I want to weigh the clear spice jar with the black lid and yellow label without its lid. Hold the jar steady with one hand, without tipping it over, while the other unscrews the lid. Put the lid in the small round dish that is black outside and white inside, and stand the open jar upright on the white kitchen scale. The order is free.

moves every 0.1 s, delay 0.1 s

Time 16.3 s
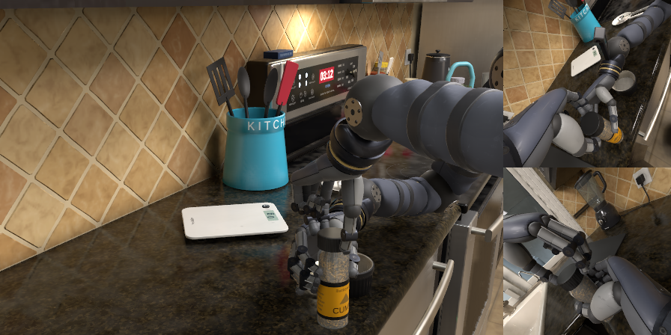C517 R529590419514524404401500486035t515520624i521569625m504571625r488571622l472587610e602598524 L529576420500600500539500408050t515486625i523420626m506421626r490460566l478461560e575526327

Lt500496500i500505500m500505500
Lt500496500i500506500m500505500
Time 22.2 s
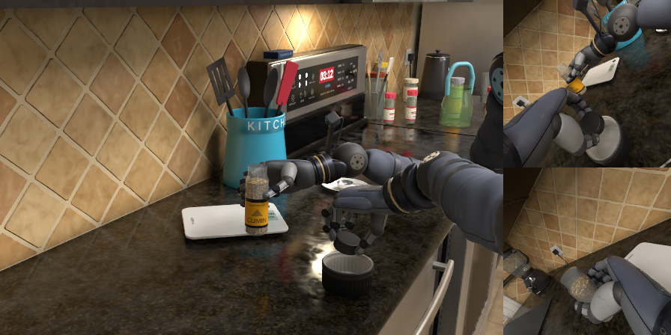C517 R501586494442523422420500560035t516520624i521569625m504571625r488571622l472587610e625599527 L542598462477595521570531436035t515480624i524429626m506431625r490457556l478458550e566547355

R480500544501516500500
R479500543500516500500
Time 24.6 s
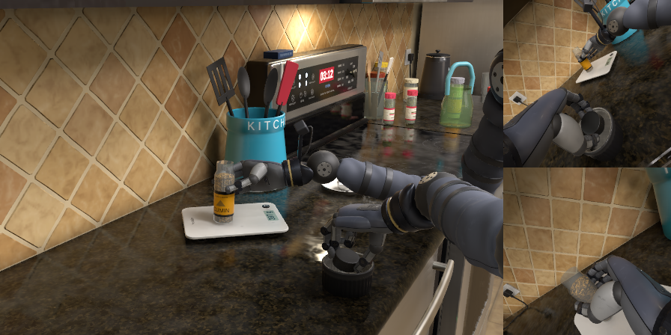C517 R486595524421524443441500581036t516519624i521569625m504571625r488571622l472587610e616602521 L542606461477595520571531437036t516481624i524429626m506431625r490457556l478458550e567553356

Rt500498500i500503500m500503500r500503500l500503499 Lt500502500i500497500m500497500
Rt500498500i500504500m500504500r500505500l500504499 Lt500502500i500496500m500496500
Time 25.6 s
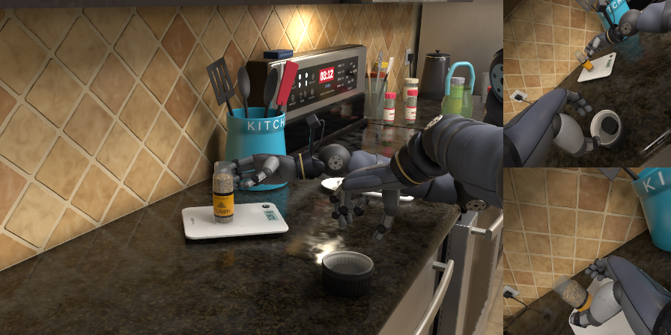C517 R497591533421524443441500581076t515501625i521592625m504592625r488593622l472603603e629597529 L549586455492599507575511434047t515484624i524423626m506422626r490459564l479461558e564528355

R534471523l500496502 L511475491492500491500l500500501
R527471518l500495503 L506485495495500494500
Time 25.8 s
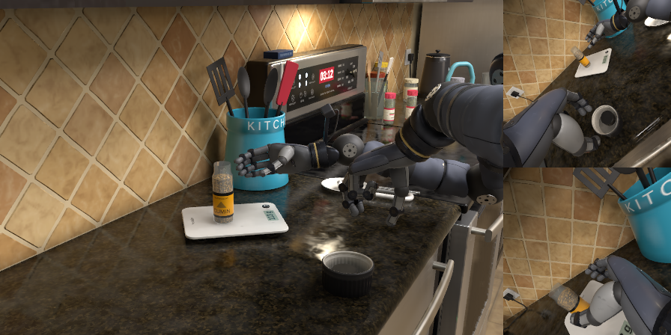C517 R506585538421524443441500581076t515501625i521592625m504592625r488593622l472601604e637589536 L552579452499600500575501434047t515484624i524423626m507422626r490459565l479461559e565522355

R521477515l500495502 Lr500501501
R511487508l500496502
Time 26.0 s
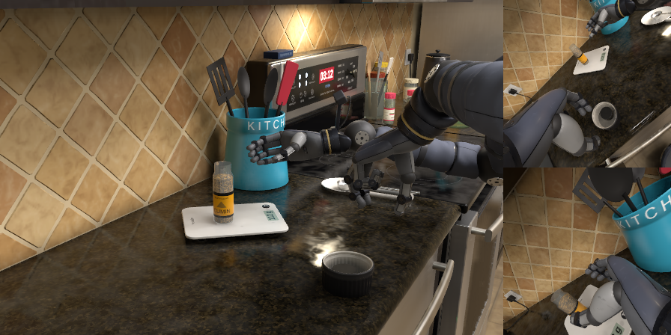C517 R511579542421524443441500581076t515501625i521592625m504592625r488593622l472597606e642584539 L554577452503600497575496434047t515484624i524423626m507422626r490459565l479461559e565521355

Rl500498501
hold
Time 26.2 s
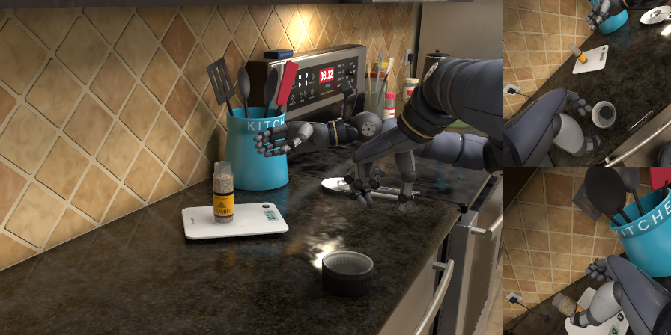C517 R513577543421524443441500581076t515501625i521592625m504592625r488593622l472595607e643584540 L554577452503600497575496434047t515484624i524423626m507422626r491460566l479461559e565521355

hold
hold
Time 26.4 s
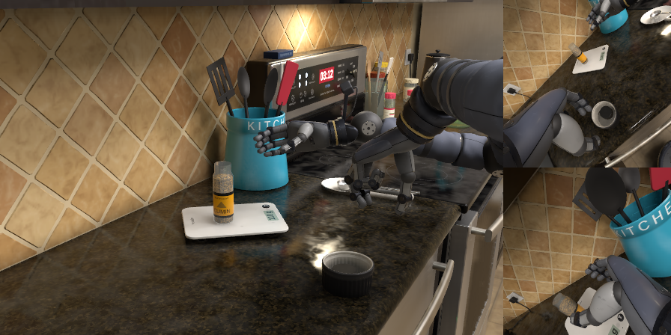C517 R513577543421524443441500581076t515501625i521592625m504592625r488593622l472594607e643583540 L553577451503600497575496434047t515484624i524423626m507422626r491460566l479461559e565521355

hold
L500500499
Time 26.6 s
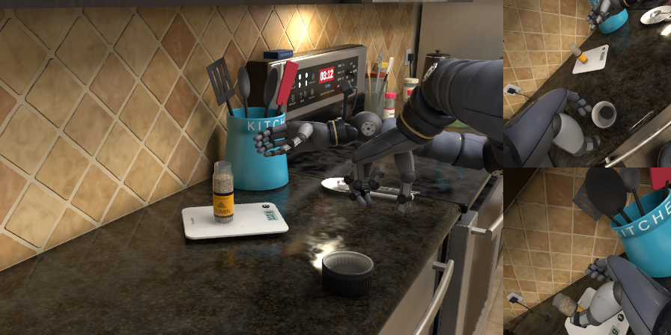C517 R513577543421524443441500581076t515501625i521592625m504592625r488593622l472594607e643583540 L553577452503600497575496434047t515484624i524423626m507422626r491460566l479461559e565521355

hold
hold
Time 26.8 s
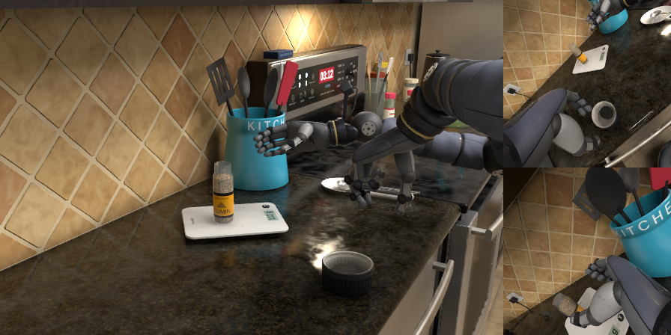C517 R513577543421524443441500581076t515501625i521592625m504592625r488593622l472594607e643584540 L553577451503600497575496434047t515484624i524423626m507422626r491460566l479461559e565521355

hold
hold
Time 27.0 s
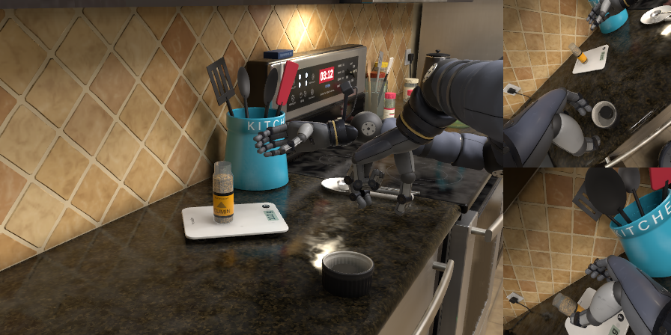C517 R513577543421524443441500581076t515501625i521592625m504592625r488593622l472594607e643584540 L553577451503600497575496434047t515484624i524423626m507422626r491460566l479461559e565521355

hold
hold
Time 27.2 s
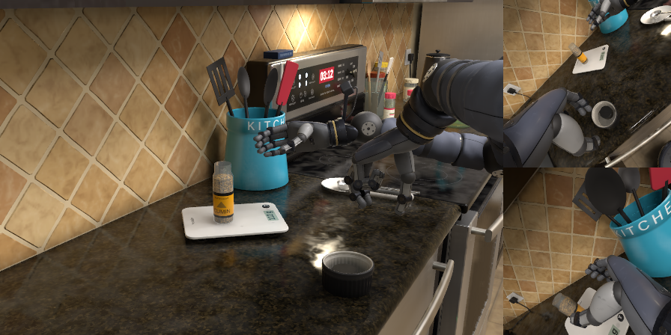C517 R513577543421524443441500581076t515501625i521592625m504592625r488593622l472594607e643584540 L553577451503600497575496434047t515484624i524423626m507422626r491460566l479461559e565521355

hold
hold
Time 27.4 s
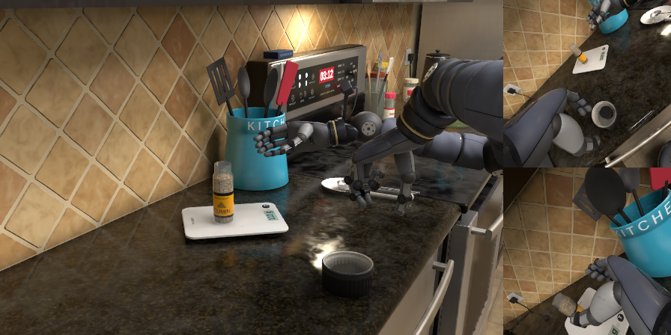C517 R513577543421524443441500581076t515501625i521592625m504592625r488593622l472594607e643584540 L553577451503600497575496434047t515484624i524423626m507422626r491460566l479461559e565521355

hold
hold
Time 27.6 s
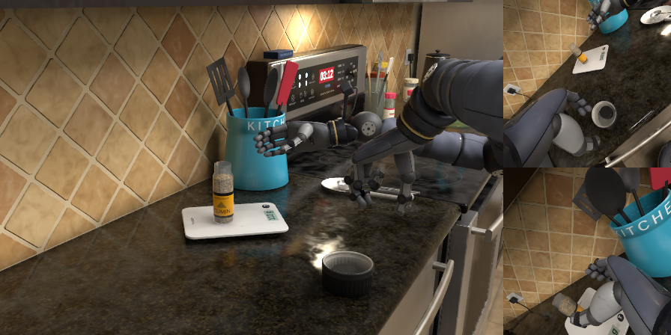C517 R513577543421524443441500581076t515501625i521592625m504592625r488593622l472594607e643584540 L553577451503600497575496434047t515484624i524423626m507422626r491460566l479461559e565521355

done
